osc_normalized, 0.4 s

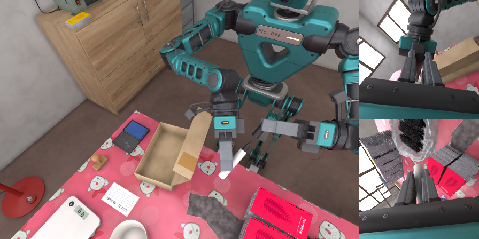R 613 57 297, 65 43 -62, -59 -23 -77, 16. L 504 99 367, 34 -94 0, -59 -21 -78, 17. Camera 833 108 778, -46 -38 -80, -55 83 -8

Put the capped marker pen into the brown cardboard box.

[0.005, 0.000, 0.006, 0.005, -0.001, 0.001, 1.00, 0.020, -0.008, -0.012, 0.000, -0.005, -0.001, 1.00]
